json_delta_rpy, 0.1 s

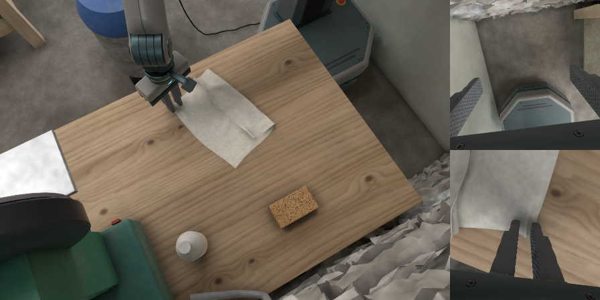R 259 -796 14, 0 0 -100, 32 -95 0, 17. L 673 -4 241, 0 0 -100, 0 -100 0, 128. Camera 649 -828 765, -26 12 -96, 47 88 -2

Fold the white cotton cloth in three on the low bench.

{"right": {"position": {"x": -0.8, "y": 2.1, "z": -0.1}, "grip": 0.07}, "left": {"position": {"x": 0.0, "y": -0.1, "z": 0.0}}}
